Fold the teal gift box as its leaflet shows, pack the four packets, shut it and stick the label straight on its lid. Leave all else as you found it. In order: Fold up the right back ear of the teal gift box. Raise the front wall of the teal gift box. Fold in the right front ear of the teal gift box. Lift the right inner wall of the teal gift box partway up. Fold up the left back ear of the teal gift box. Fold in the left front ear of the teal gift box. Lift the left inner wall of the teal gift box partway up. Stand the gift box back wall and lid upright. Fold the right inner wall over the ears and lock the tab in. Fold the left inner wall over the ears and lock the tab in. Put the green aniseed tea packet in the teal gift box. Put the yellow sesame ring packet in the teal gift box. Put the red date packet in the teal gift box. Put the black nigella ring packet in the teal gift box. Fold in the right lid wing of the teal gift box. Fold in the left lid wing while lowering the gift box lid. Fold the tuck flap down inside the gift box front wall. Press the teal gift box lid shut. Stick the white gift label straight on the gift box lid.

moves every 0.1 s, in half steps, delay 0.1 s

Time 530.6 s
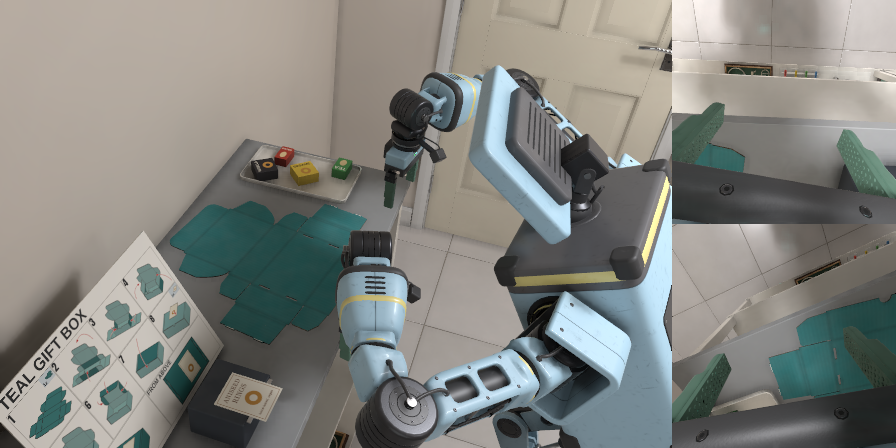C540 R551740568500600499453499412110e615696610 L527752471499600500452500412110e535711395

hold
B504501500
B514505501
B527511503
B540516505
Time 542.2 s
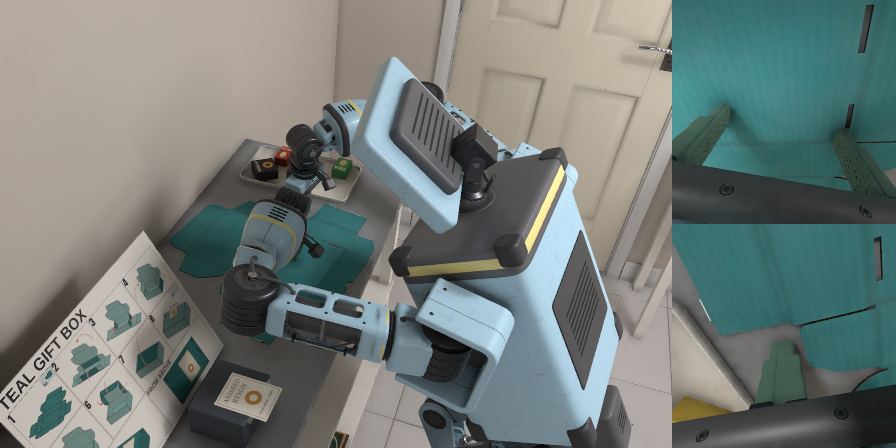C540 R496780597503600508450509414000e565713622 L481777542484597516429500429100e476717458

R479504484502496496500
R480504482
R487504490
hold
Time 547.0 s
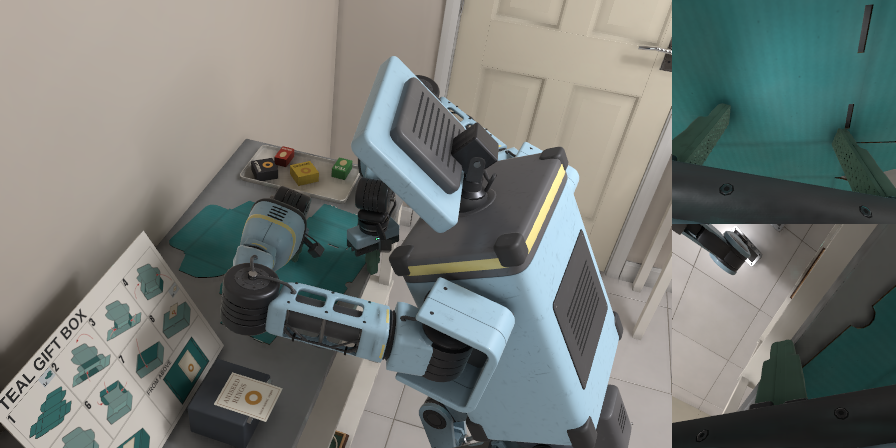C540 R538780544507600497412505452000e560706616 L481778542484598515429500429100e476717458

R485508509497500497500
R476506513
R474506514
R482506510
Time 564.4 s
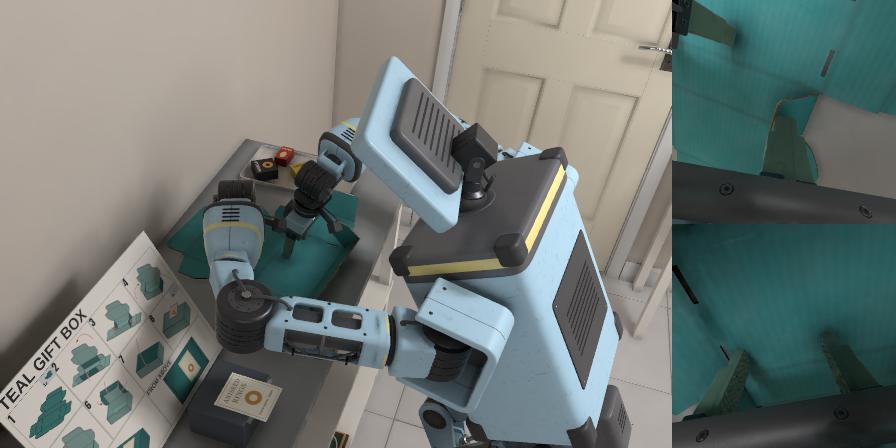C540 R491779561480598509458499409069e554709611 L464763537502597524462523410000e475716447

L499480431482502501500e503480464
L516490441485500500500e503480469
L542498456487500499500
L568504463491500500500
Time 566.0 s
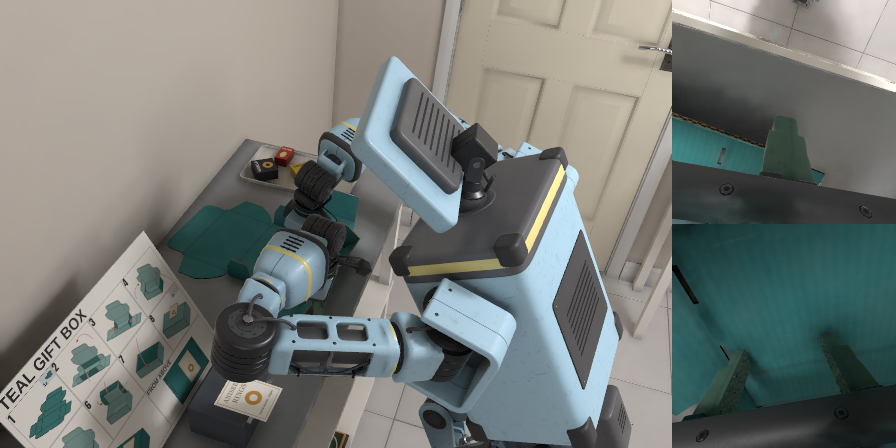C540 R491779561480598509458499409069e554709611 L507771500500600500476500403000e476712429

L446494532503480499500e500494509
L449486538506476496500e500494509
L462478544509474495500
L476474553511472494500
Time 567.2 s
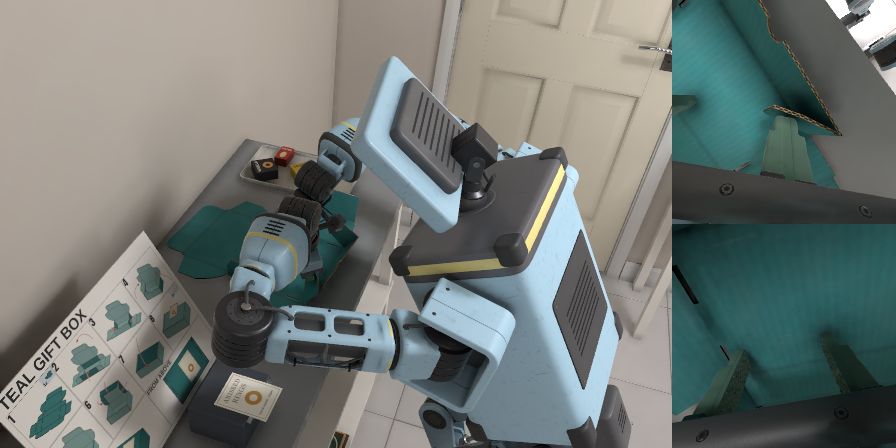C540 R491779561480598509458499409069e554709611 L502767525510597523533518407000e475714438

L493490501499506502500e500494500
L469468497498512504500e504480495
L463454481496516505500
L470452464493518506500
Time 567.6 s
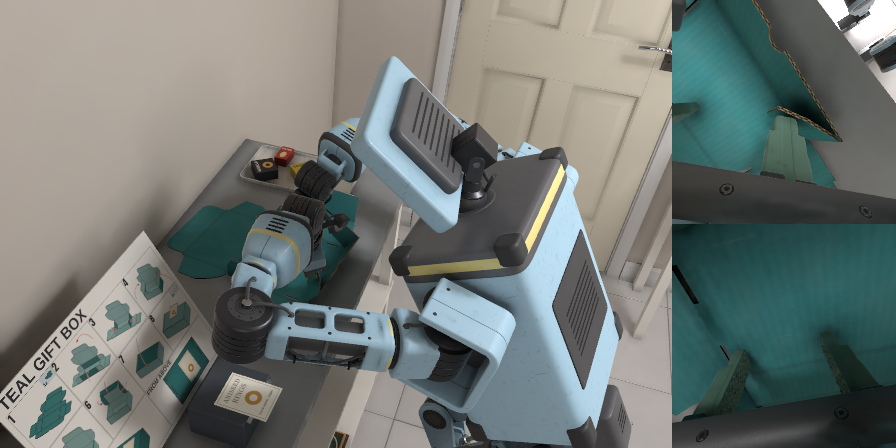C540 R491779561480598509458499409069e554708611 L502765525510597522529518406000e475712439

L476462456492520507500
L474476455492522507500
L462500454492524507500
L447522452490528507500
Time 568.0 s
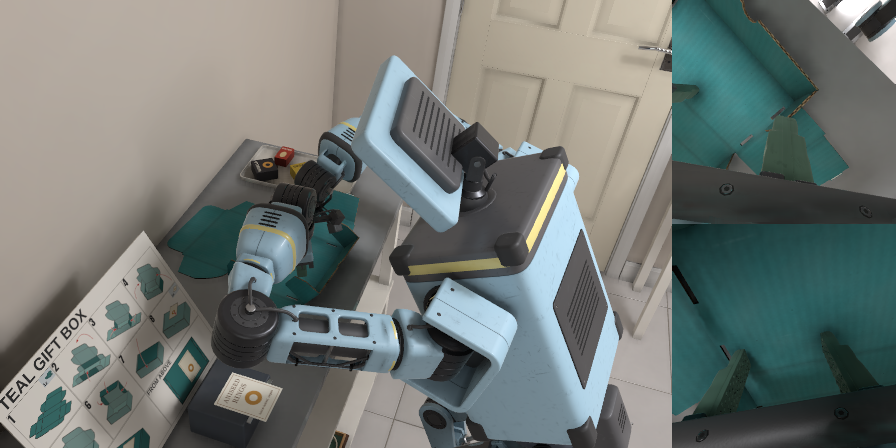C540 R491779561480598509458499409069e554708611 L496756516507599515514514402000e477708432

L437534447489532506500
L430538441488532508500
L428536441487534509500e507514461
L430536441488534508500e508510464
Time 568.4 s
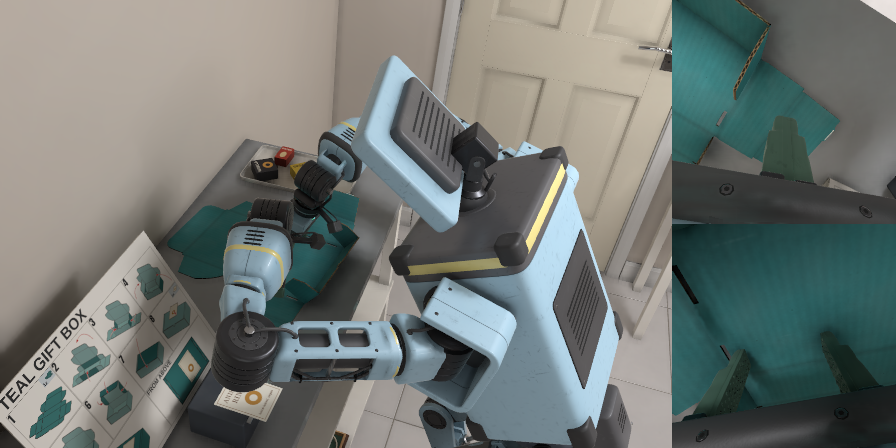C540 R491779561480598509458499409069e554708611 L484762504504600506490507401000e477713423

L435532446490532508500e508510468
L440530453490528507500
L458536467491520505500
L475544482491512505500
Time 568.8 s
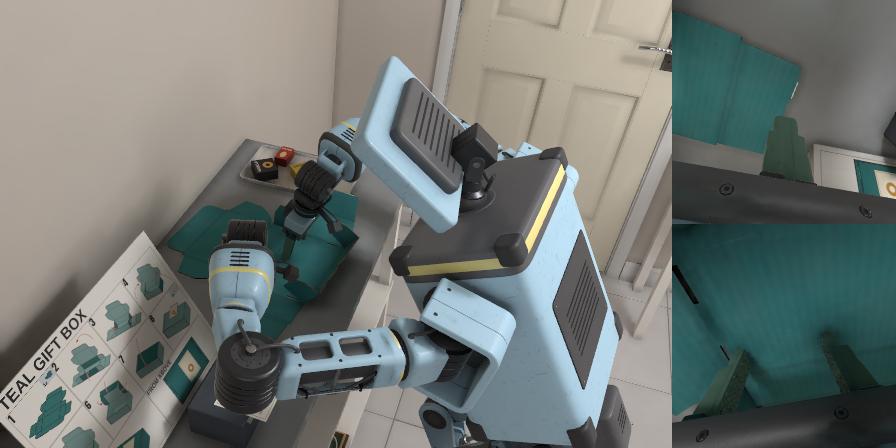C540 R491779561480598509458499409069e554709611 L470768491499600498466497406000e479715416

L489548495494504504500
L497544501497500503500
L499528502497500501500
L498510504
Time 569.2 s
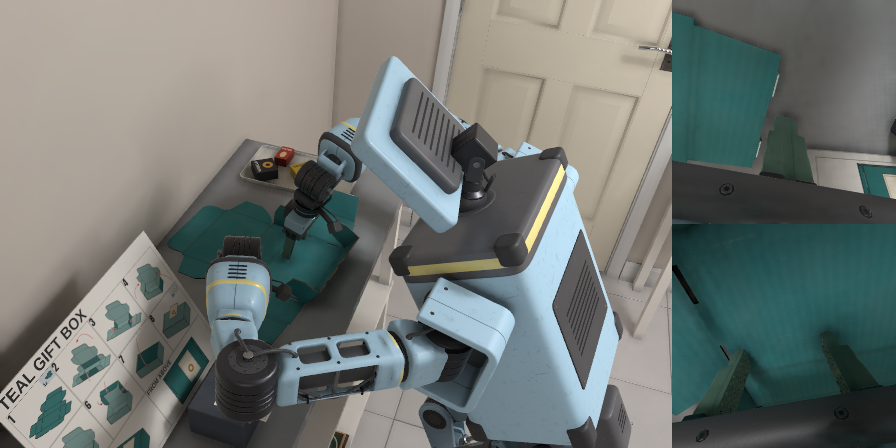C540 R491779561480598509458499409069e554709611 L468778489496600493462492408000e479719416

hold
hold
L500504513498500499500
L505504522497500501500
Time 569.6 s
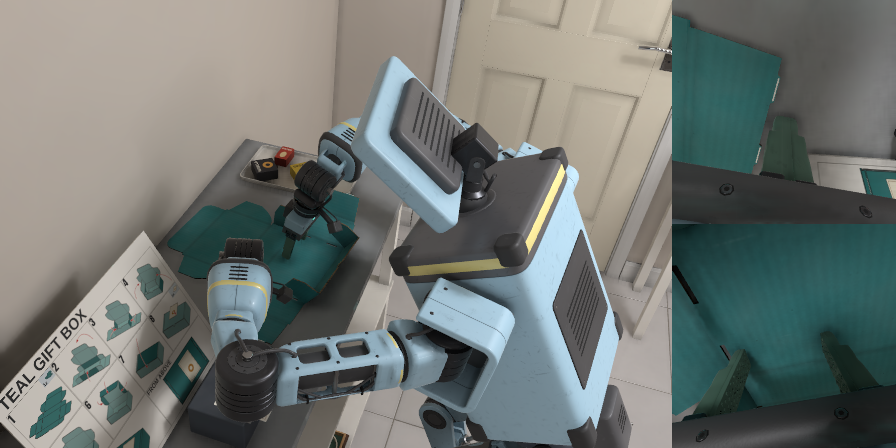C540 R491779561480598509458499409069e554709611 L468779489496600492462491408000e479719417

L504504520
L503504512
L502504510506500496500
L500502509512500492500
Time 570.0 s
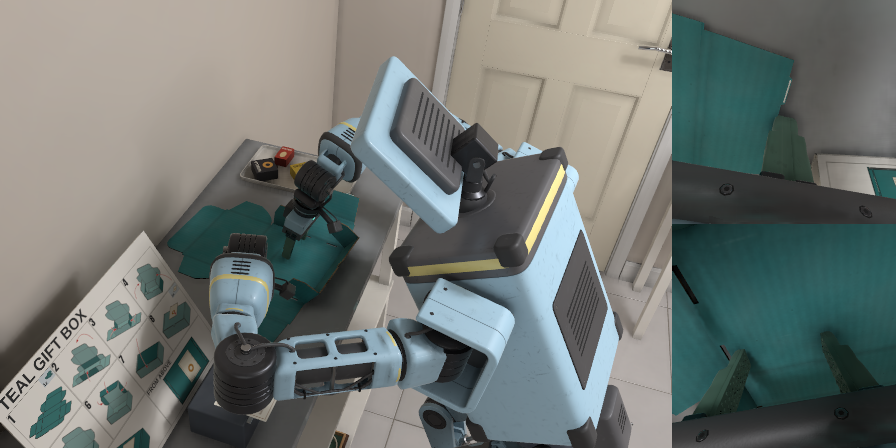C540 R491779561480598509458499409069e554709611 L469778491495599490462489408000e478719420

L500498509518500490500
L500494509520500489500e510502469
L502488510519500491500e510496474
L501482512517500492500
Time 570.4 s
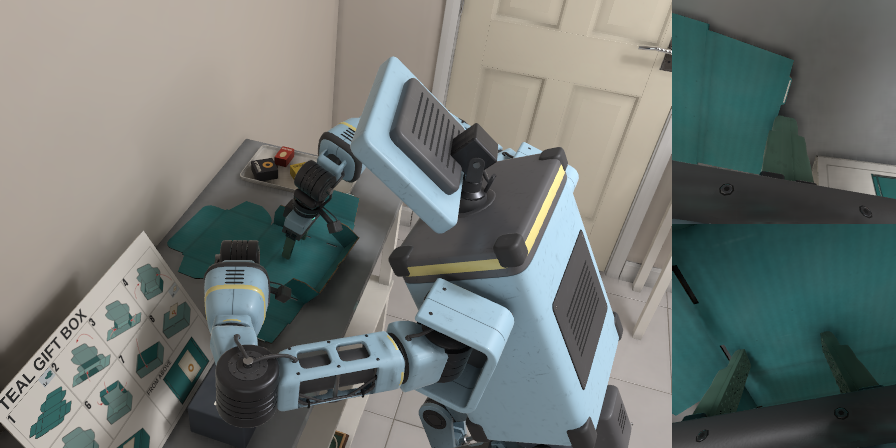C540 R491779561480598509458499409069e554709611 L469778491501600502462502408000e479720415

L503478512512500492500
L504476515509500495500
L506472520509500495500
L508472526509500495500
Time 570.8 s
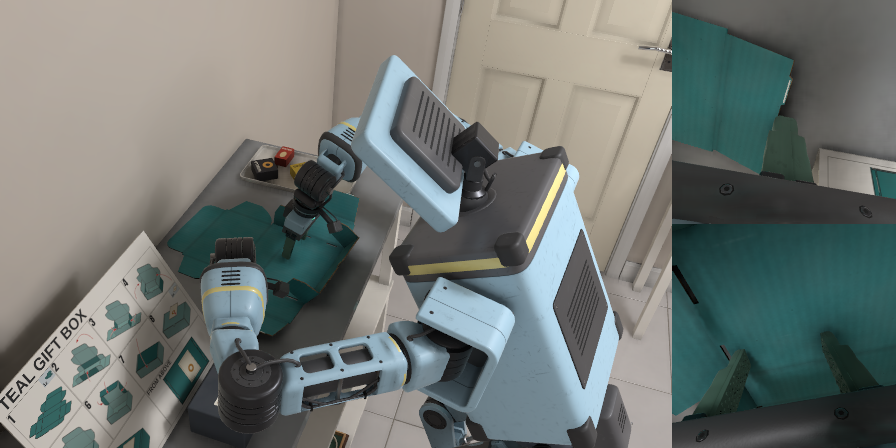C540 R491779561480598509458499409069e554708611 L469772492504600509461510408000e481719412

L512474532509500495500
L512476532
L500486504
L483500475500500500500
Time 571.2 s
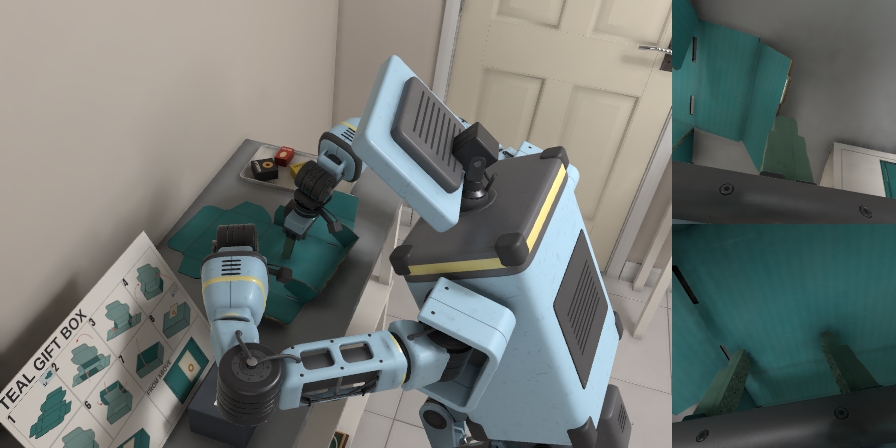C540 R491779561480598509458499409069e554708611 L471766497506599513461514409000e480717414

L478522461497498501500
L480542467497500501500
L488556483495500502500
L495556497492500503500e495508511
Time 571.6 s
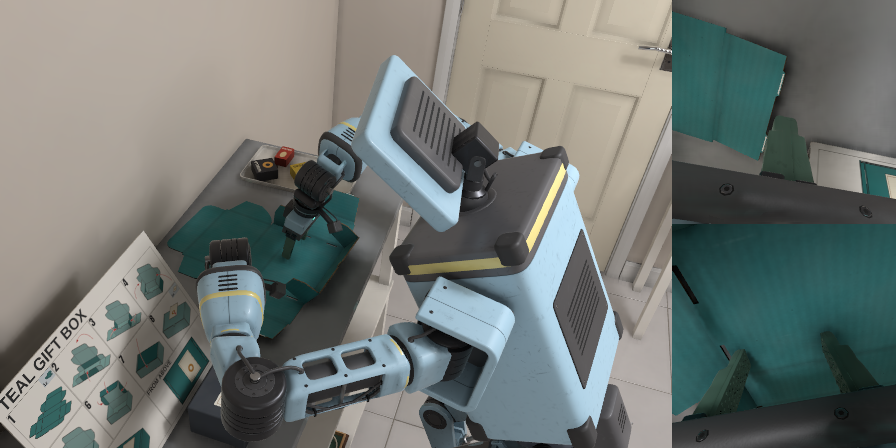C540 R491779561480598509458499409069e554708611 L468772489505599511462512408000e482719408

L501534512e492504516
L504508520e493500515
L504484520504498502500
L503466517509498504500
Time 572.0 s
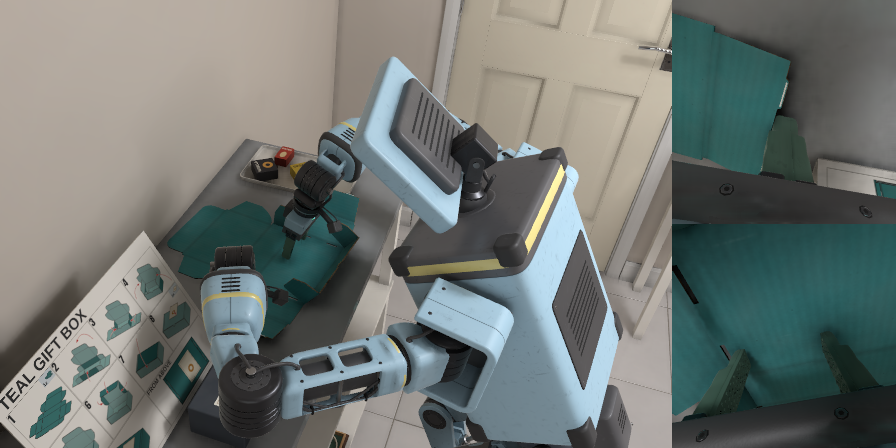C540 R491779561480598509458499409069e554709611 L469777492503600508462509408000e481721411

L507458523512498508500
L512456532513498510500
L520448547511500505500
L527440561509500500500
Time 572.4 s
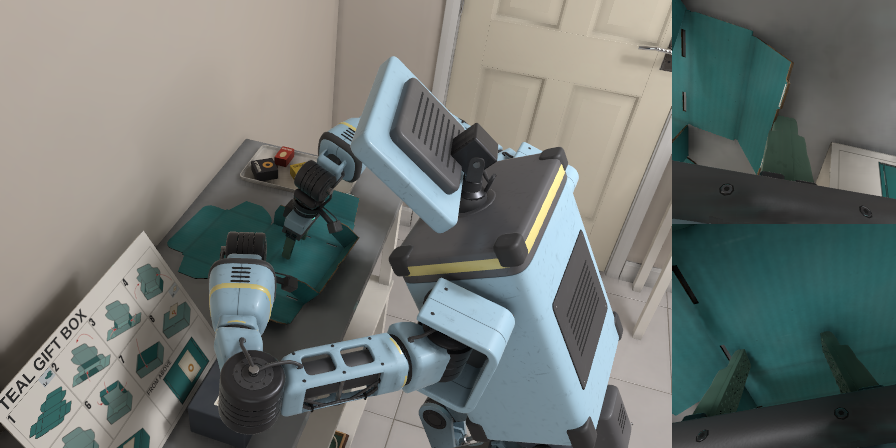C540 R491779561480598509458499409069e554709611 L471767497497599517462514408000e481718411

L531442571509500495500e487466551
L535448578509500495500
L539464584511500494500
L539484588511500494500
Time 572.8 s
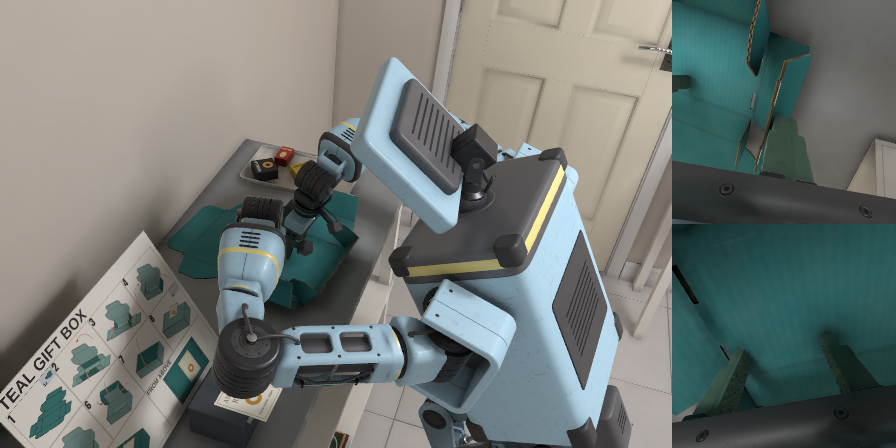C540 R491779561480598509458499409069e554709611 L479755512499597523462521410000e478712421

L535502578509500495500
L526512563506500496500
L513506534
L500492509500500500500
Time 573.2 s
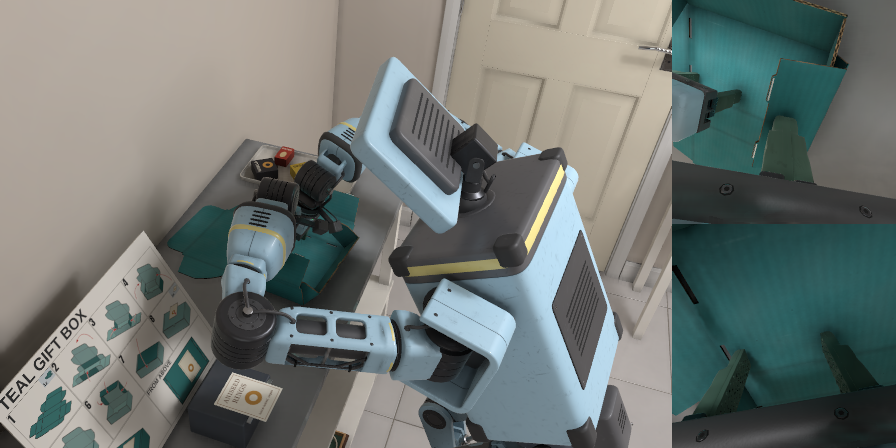C540 R491779561480598509458499409069e554709611 L486755528502596529463527411000e476711435

L486466483495500502500e505474489
L478446466492500503500e509462480
L475444460491500505500
L476458461489498504540
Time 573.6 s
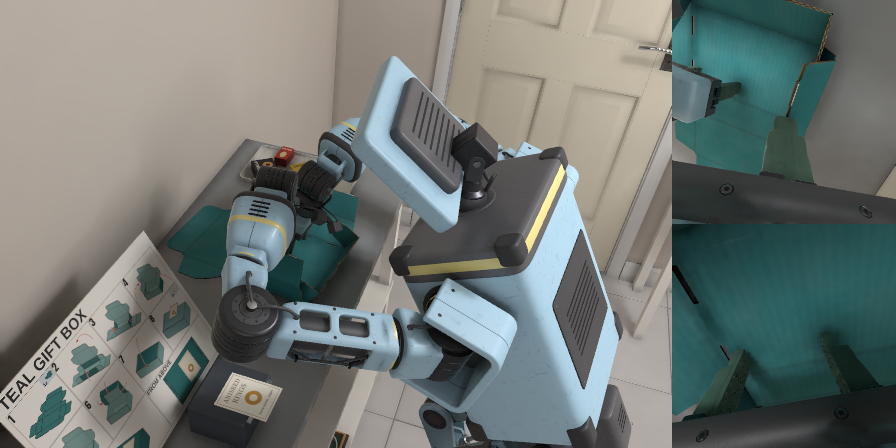C540 R491779561480598509458499409069e554709611 L484746523499597525463523410000e477707434

L480478477491494500540
L485496495493486497540
L487506505493478492540
L485512509492470490540
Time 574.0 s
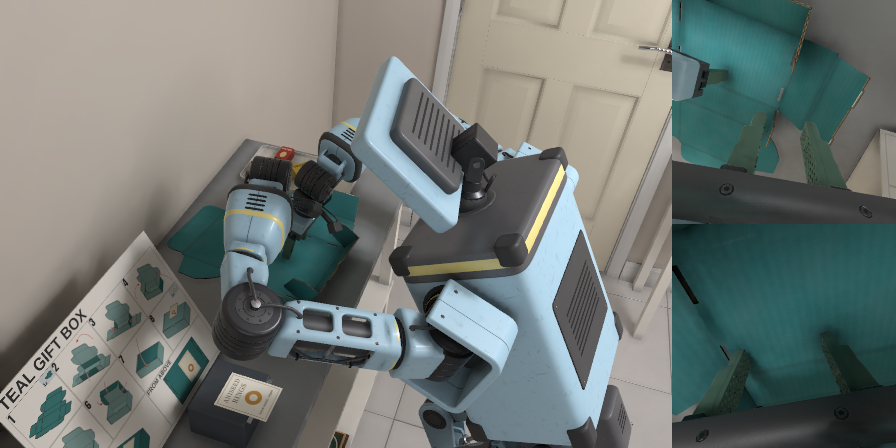C540 R491779561480598509458499409069e554709611 L481741519498598519470518406042e478703432

L485514509492466488540
L485512509494466489540
L484510510494468489532
L484512510492468488500
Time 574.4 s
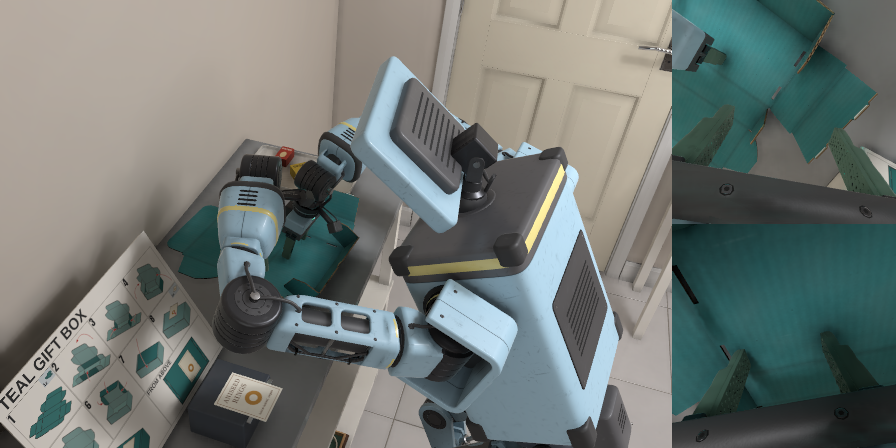C540 R491779561480598509458499409069e554709611 L479743520503599514496514401100e477703436

L485512509492466488500e501494518
L485512509492466490500
L485510509493466490500
L485510509494468489500
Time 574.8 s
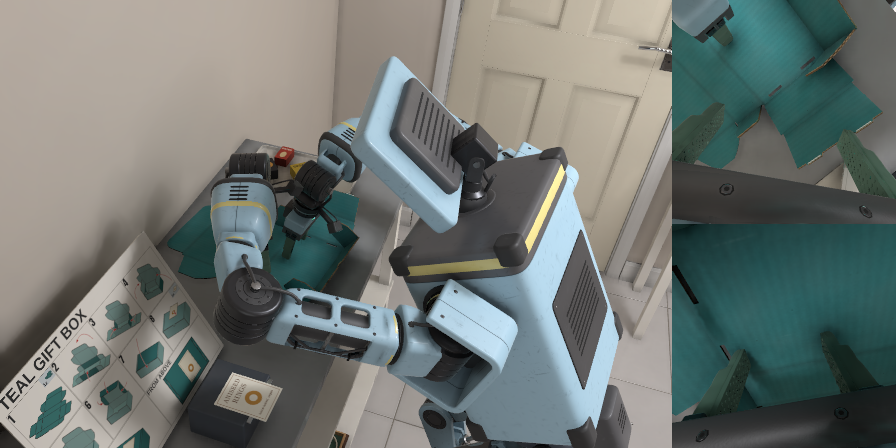C540 R491779561480598509458499409069e554709611 L476745522509599510522508403110e477703440

L484510510492468488500
L484512510492466488500
L485512509494466489500
L487512509493468490500
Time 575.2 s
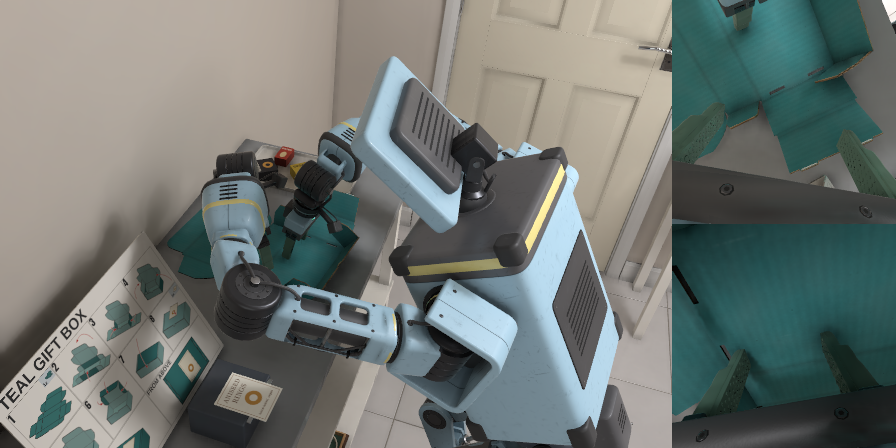C540 R491779561480598509458499409069e554709611 L473747524515598508547500412110e477704443

L486510511492468490500
L486510511492466488500e501500512
L484510510494466489500e500498513
L484510510494468489500
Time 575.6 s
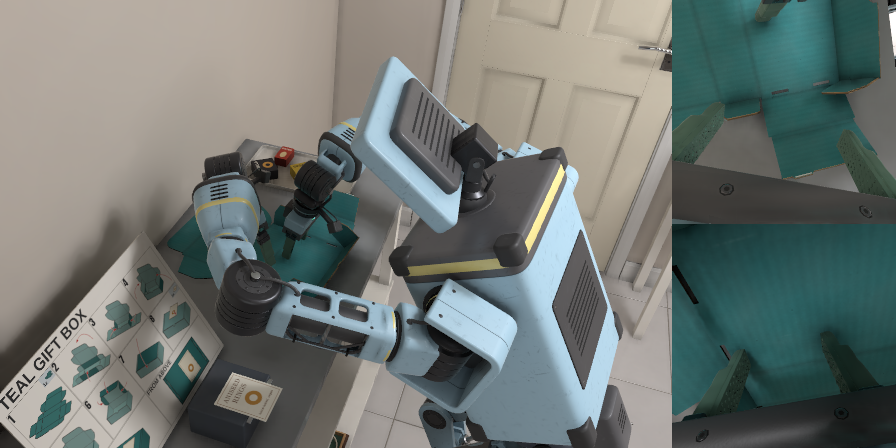C540 R491779561480598509458499409069e554709611 L471749526522597508568491427110e477705446

L486510511494468489500
L484512510492468490500
L487510509493472490500
L490508508495478491500
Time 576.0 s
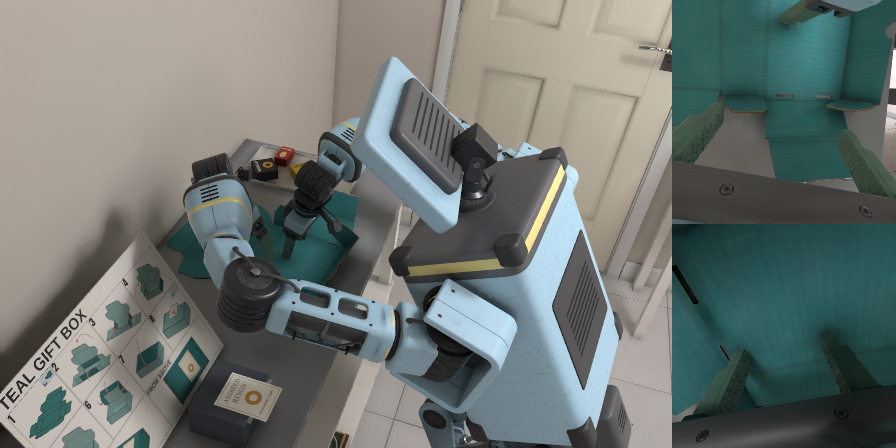C540 R491779561480598509458499409069e554709611 L469750528528596509582481446110e477706449

L491506505497486497500
hold
hold
hold
hold
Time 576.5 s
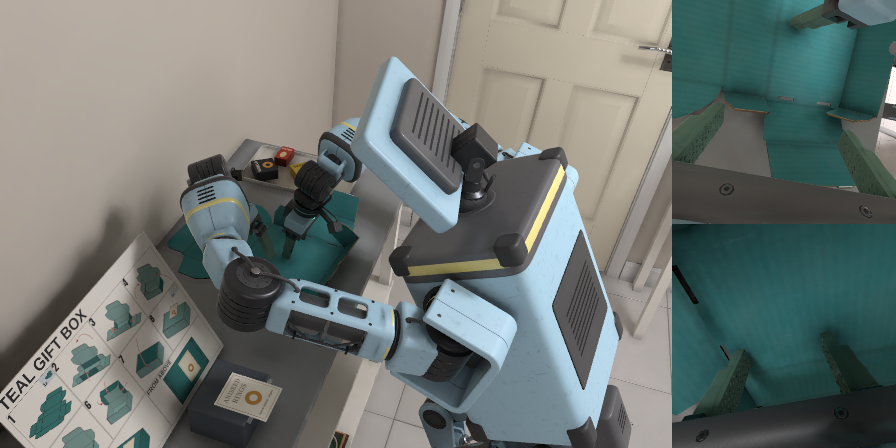C540 R491779561480598509458499409069e554709611 L468751528529595510586479454110e476706450

L495504502
hold
L495504502
L495504502
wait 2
L489534506
L482566511
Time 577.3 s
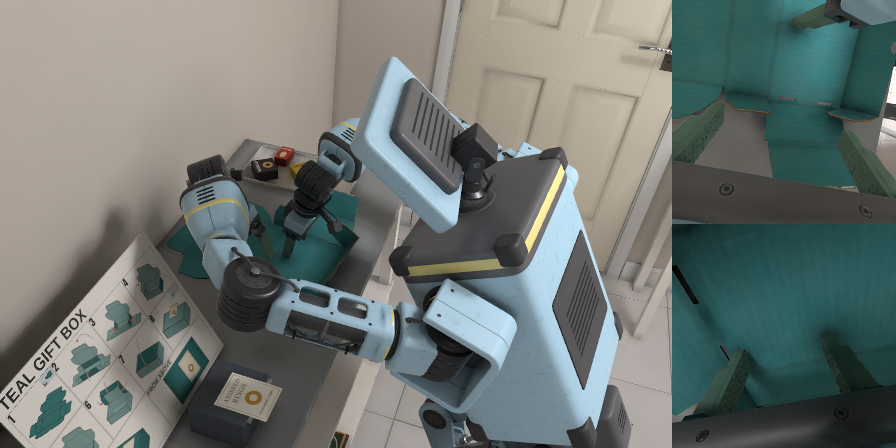C540 R491779561480598509458499409069e554709611 L467752529529595510586479453110e476707450

L479574512e496532514
L482564510e498524508
L497548503
L511530496
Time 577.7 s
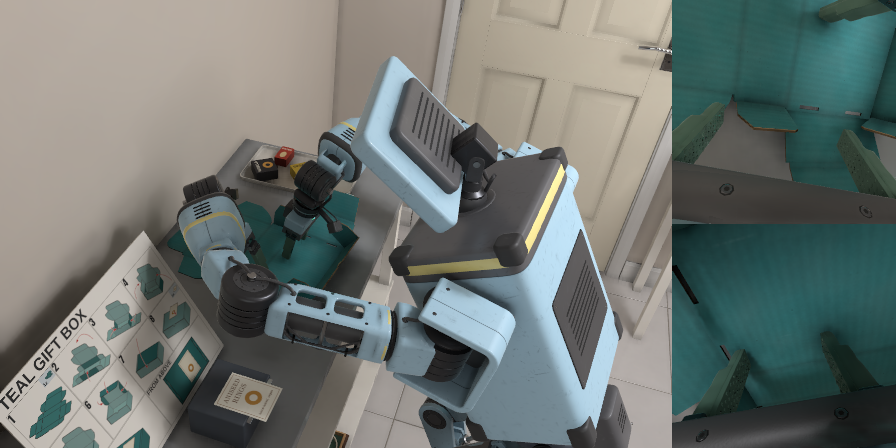C540 R491779561480598509458499409069e554709611 L464766531529595510586479454110e476713453

L520502489
L526480486
L534470485
L541472483499500497500
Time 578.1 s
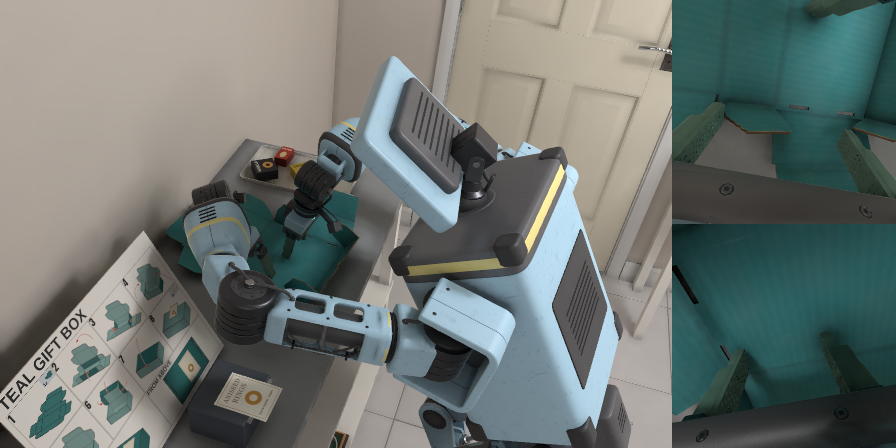C540 R491779561480598508458499409069e554709611 L469765528528595511586480454110e475713449

L547480480499500497500
L550492477499500497500
L553506476499500497500e502490472
L552518478498502499500
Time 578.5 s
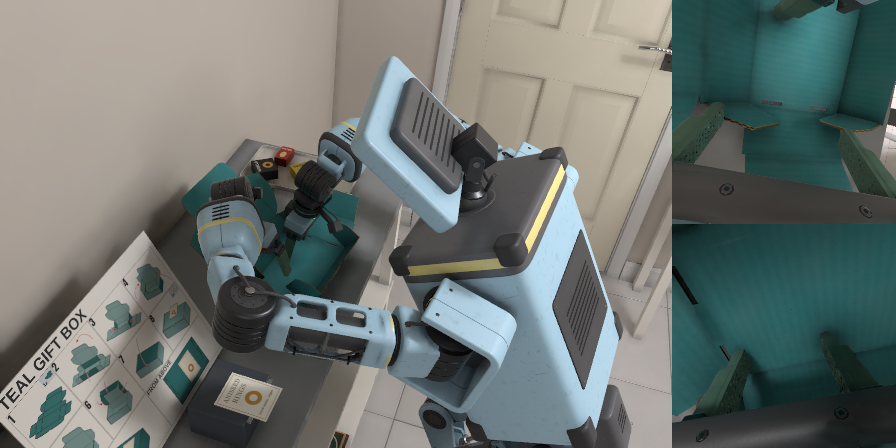C540 R491779561480598508459499409069e554709611 L478759525525596514587484454110e476709442

L548526478499504502500
L538530480499504502500
L521526488498504499500
L506520496
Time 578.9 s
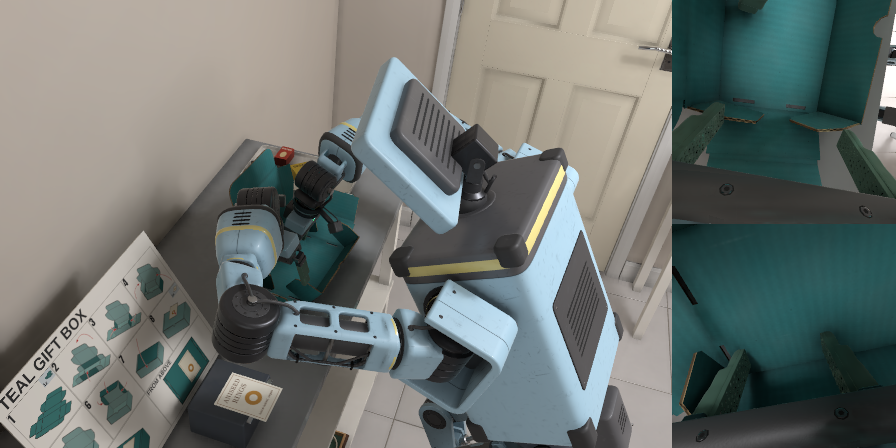C540 R491779561480598509459499409069e554709611 L487761521519597516587491452110e476707435

hold
hold
L503524499498496499500
L505532498501492503500
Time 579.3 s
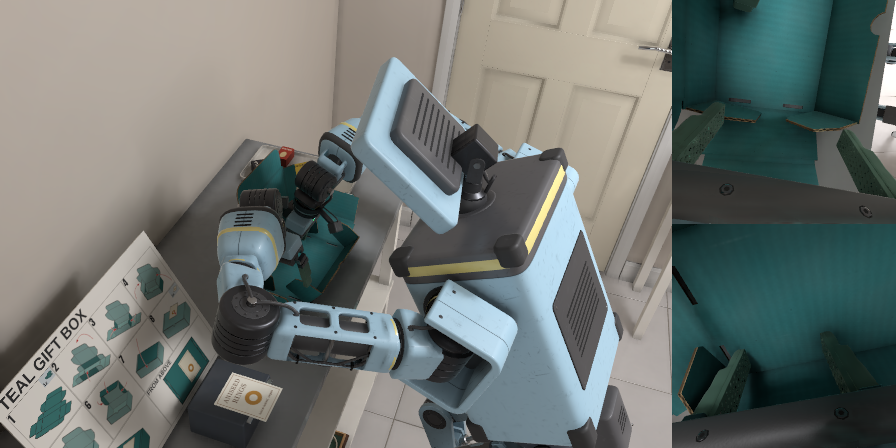C540 R491779561480598509459499409069e554709611 L488761520518597517587492452109e476707434

L497530501
L488528503494498493488
L482530505493498492500
L481532507493498492478
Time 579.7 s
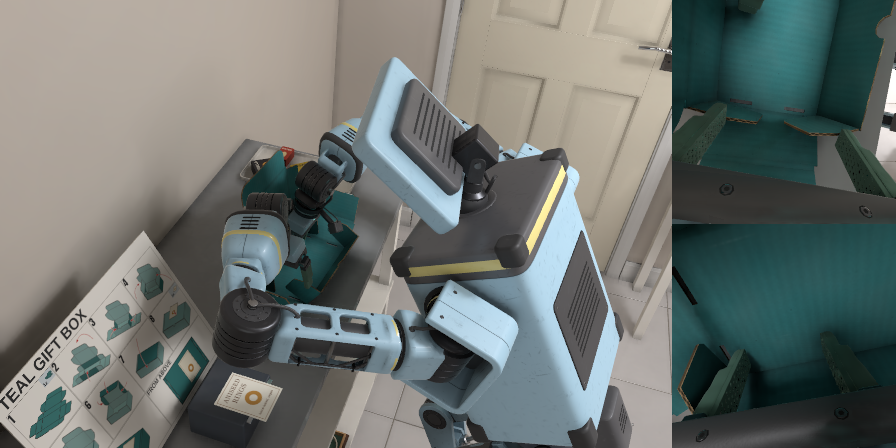C540 R491779561479597509459499409069e554709611 L488762521515597519589496455099e477707433

L484534506495498496500
L485534504496498498486
L485536504497496501500
L490532502497496501486
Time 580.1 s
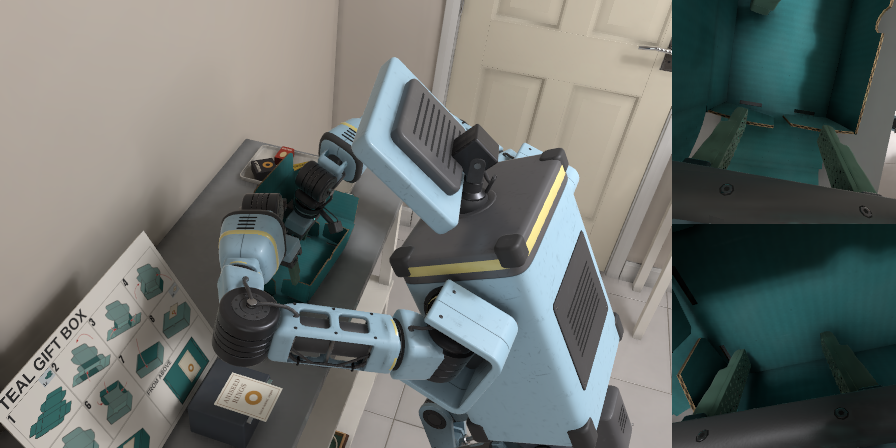C540 R491779561479597509459499409069e554709611 L485763522513597520590497456068e476708434

L493532501
L501530498493500492494
hold
hold
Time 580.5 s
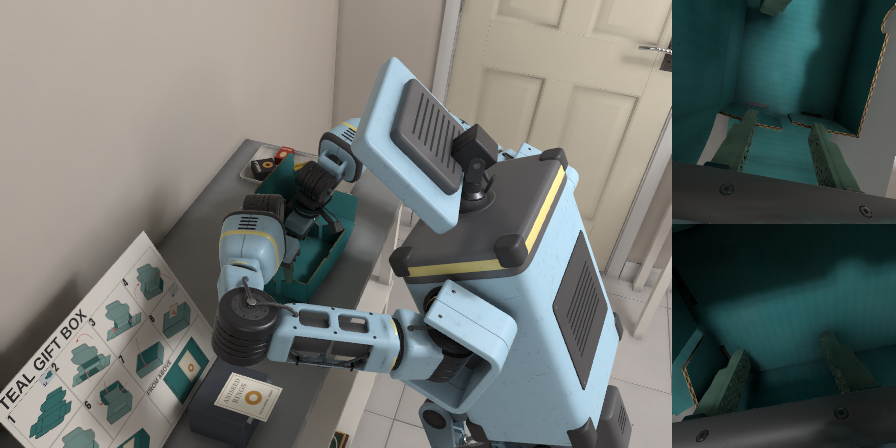C540 R491779561479597509459499409069e554709611 L484764523510597521590500457050e476708434

hold
R507504499499500493500
R517470497496500489460e506480501
R527430504495500491460e524458511
R534404513496500494460e537450519
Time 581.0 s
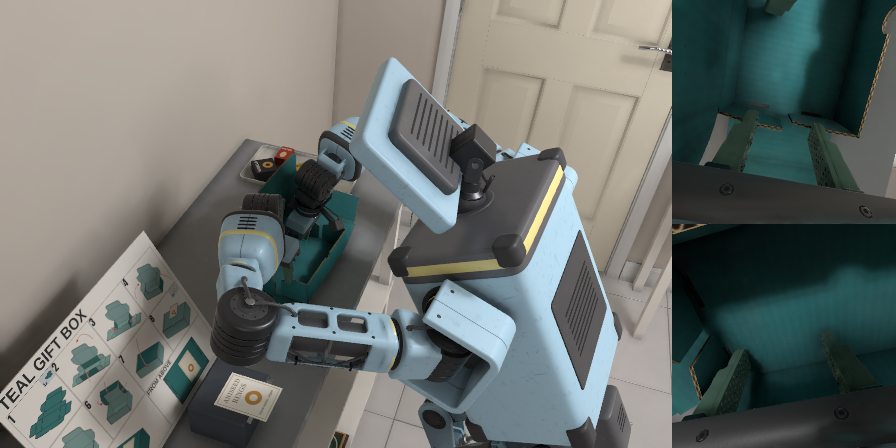C540 R493776560483598508460500409064e555707611 L484764523511597521590500457049e476708434

R536406519497498492470e536456517
R534414522497500492465e538462518
R531434528496500494500e539472520
R529458538498500495500
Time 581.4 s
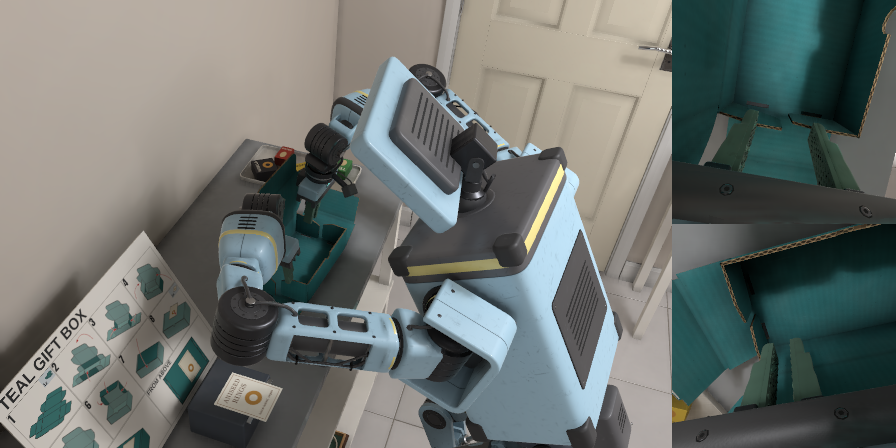C540 R501756564488599505460500408006e563697615 L484764523511597521590500457050e476708434

R531482556497500497500
R535496573
R541504587498500499500
R543506593498500499500e580518546
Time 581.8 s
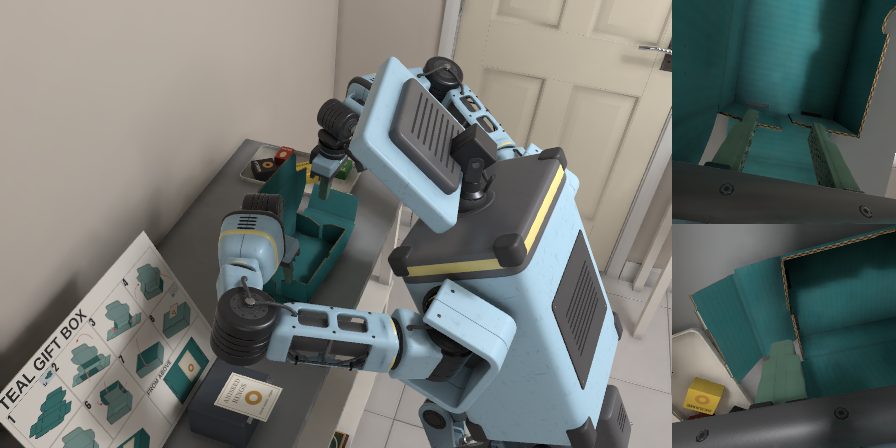C540 R508750576490599503460499408000e574697623 L484764523511597521590500457050e476708434

R543504593497500501500e583518540
R540502586e577520533
R533510568498500499500e558518522
R520524547498500499500
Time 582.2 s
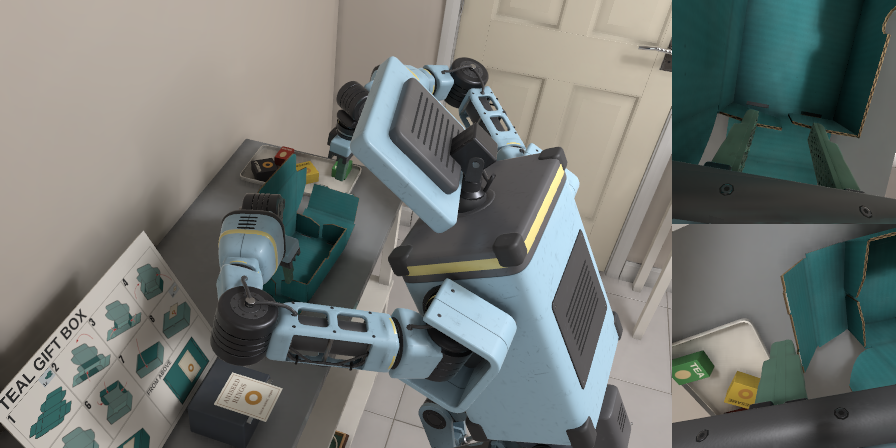C540 R518750596488599501460497408000e592701633 L484764523510597521590500457050e476708434

R510544527
R503564512497500501500
R500582504
R498588504497500501500
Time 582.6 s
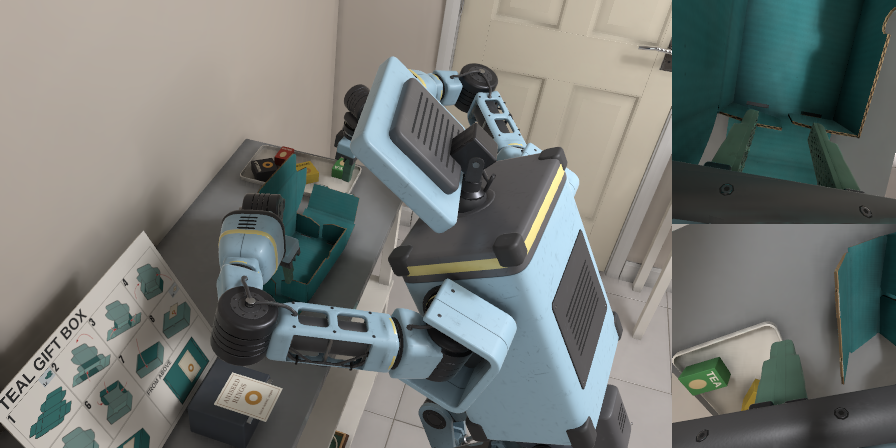C540 R521759603488599500460495408000e598707636 L484764523510597521590500457050e476708434

R495566497495500502500
R493534490495500502520e496510500
R489506477494500504500e490498498
R481488465489500506528e486496496
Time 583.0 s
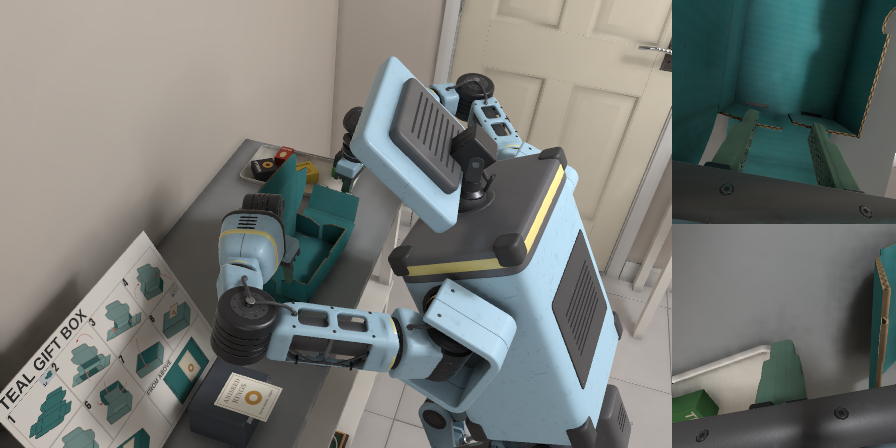C540 R521773602487599497460492409002e598713637 L484764523510597521590500457050e476708434

R478476461483500508500e495492497
R478468457479500508515e500496500
R472460445475500511500
R466464436475500511500
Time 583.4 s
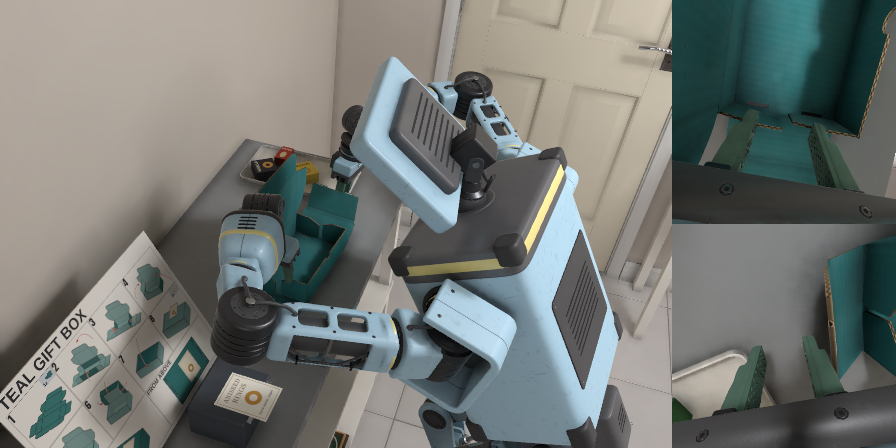C540 R517768594482597485461479410043e596712636 L484764523510597521590500457050e476708434

R467478434481500509500
R468492439488502508500
R474500451492502507500
R477502463497502507497
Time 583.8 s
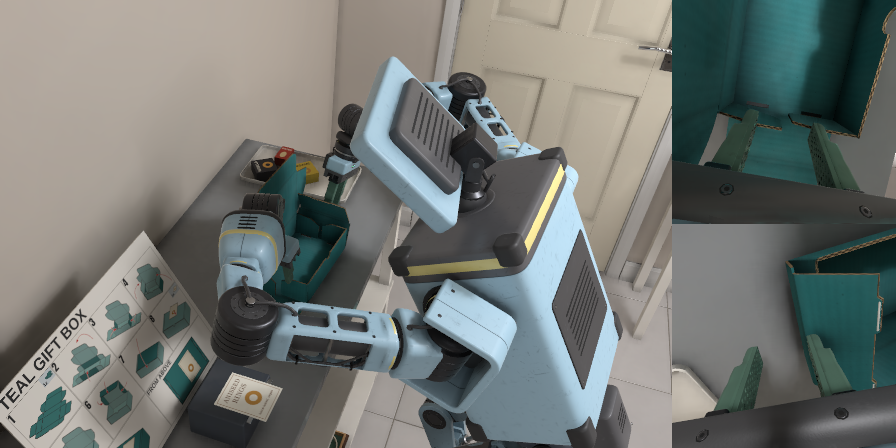C540 R511762580475593471462464415044e591712635 L484764523510597521590500457050e476708434

R477506468503502508500e479490493
R477510469507504510493
R476514471515506511500
R476524476521508512500
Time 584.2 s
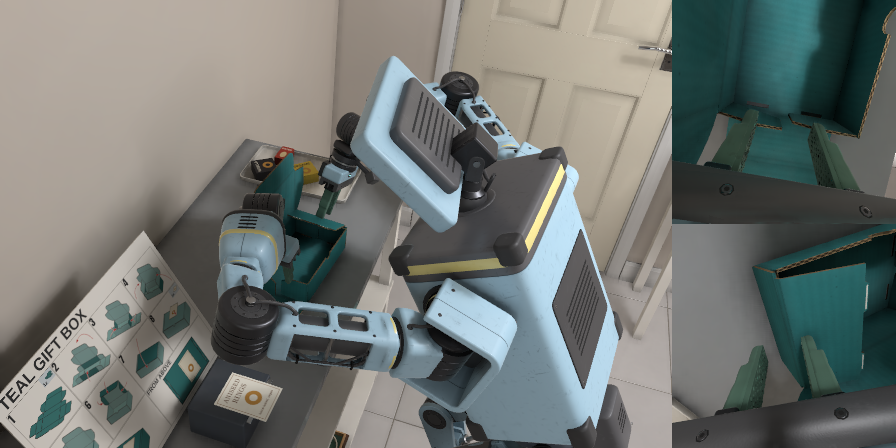C540 R507762572469591473463462415033e586711633 L484764523510597521590500457050e476708434

R477530483527508513500
R482530496532508512500
R485526504534506513500
R488526508534506511496
